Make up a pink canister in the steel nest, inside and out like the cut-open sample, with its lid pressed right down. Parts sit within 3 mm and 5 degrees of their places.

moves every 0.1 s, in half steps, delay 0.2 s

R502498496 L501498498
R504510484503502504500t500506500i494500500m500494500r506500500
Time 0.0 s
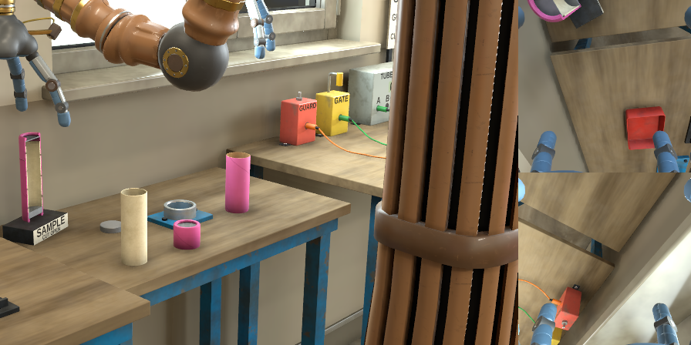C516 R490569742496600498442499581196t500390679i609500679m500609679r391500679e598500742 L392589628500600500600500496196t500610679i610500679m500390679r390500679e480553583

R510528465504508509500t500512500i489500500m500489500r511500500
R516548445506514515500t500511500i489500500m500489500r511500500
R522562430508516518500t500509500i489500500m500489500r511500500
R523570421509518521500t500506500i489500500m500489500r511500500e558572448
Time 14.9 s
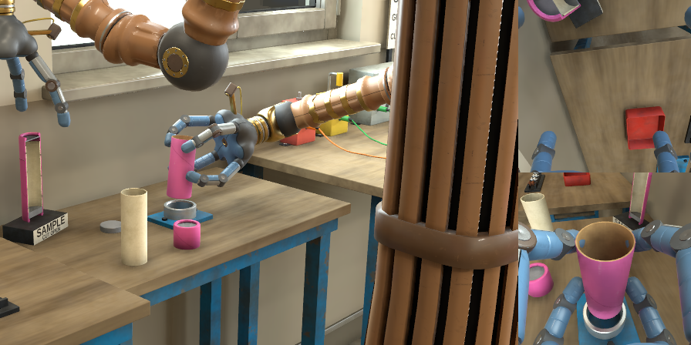C516 R468620682423518439466570563066t500459678i542501678m503544678r456498678e598558674 L392589627500600500600500496196t500610679i610500679m500390679r390500679e480553583

R498506495508500493500
R500508496507500495500
R501512498505500496500
R501514498
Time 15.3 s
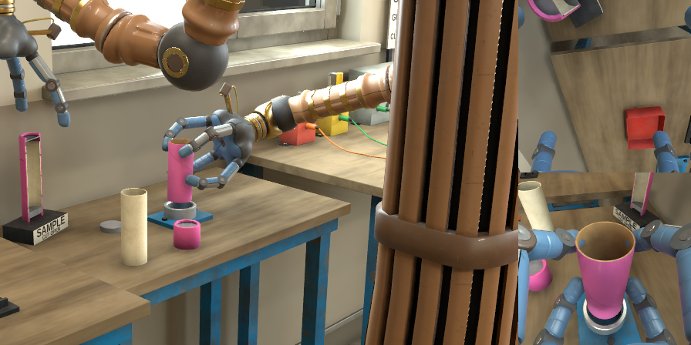C516 R467622681424526440470568567066t500459678i542501678m503544678r456498678e600558673 L392589627500600500600500496196t500610679i610500679m500390679r390500679e480553584

R501514498
R503520499
R504526497
R504522497
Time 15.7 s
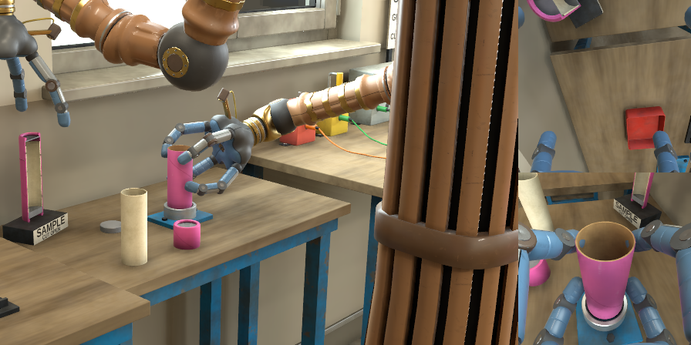C516 R467626681425528440471567568066t500459678i542501678m503544678r456498678e599558674 L392589628500600500600500496196t500610679i610500679m500390679r390500679e480553584

R503514499
R501506498
hold
hold
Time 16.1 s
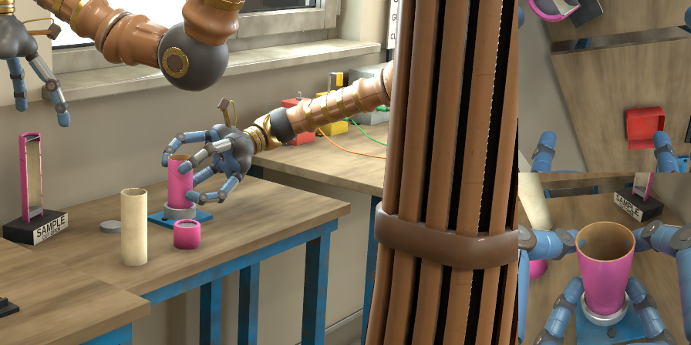C516 R467631681425528440471567568066t500459678i542501678m503544678r456498678e596557675 L392589628500600500600500496196t500610679i610500679m500390679r390500679e480553583

hold
hold
hold
R504498497
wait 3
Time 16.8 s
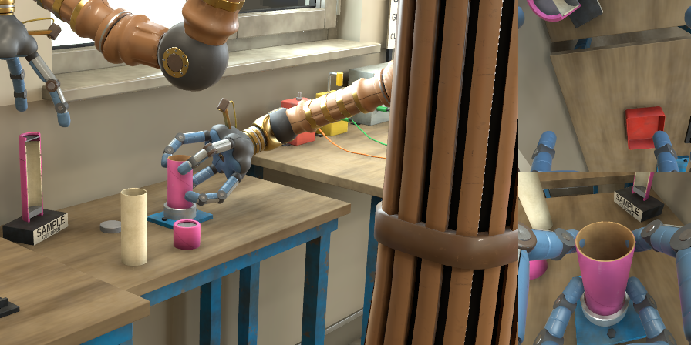C516 R467631681425528440471567568066t500459678i542501678m503544678r456498678e596557675 L392589628500600500600500496196t500610679i610500679m500390679r390500679e480553583

Rt500504499i494496498m496493498r508504498
Rt500499500i499500500m500499500r501500500
Ri501500500m500501500r499500500
Rt500499500i501499500m499502500r498501500
Rt500498500i502499500m499502500r497501500
Rt500497500i503499500m499503500r497501500
R503496499t500489500i510499500m498510500r490502500
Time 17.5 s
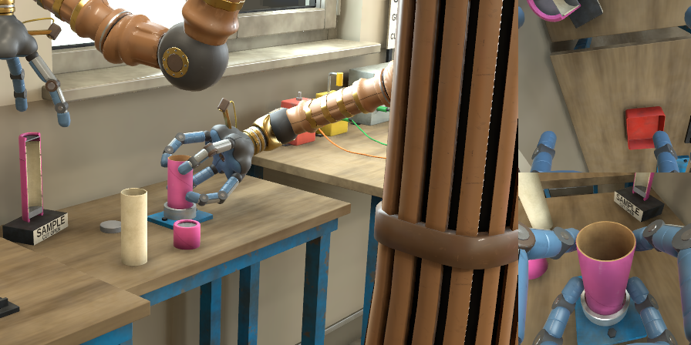C516 R467631681425528440471567568070t500457678i544502678m504546678r455497678e596558675 L392589628500600500600500496196t500610679i610500679m500390679r390500679e480553584

R504490497t500487500i513499500m497513500r488502500
R502470496507496495500t500490501i511499501m497509501r491502501
R501446498516494491500t500495501
R503430499522494489500
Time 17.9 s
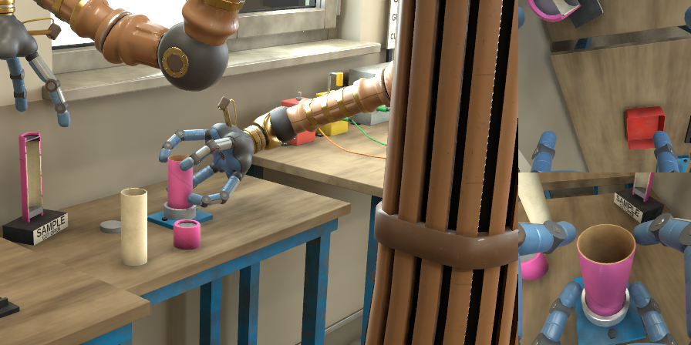C516 R467629680425529440471567568092t500445678i554501678m501556678r445499678e597558674 L392589628500600500600500496196t500610679i610500679m500390679r390500679e480553583

R504424497523494487500r499500500
R500422496526492487500
R492422493528492486500
R484432487529490484500
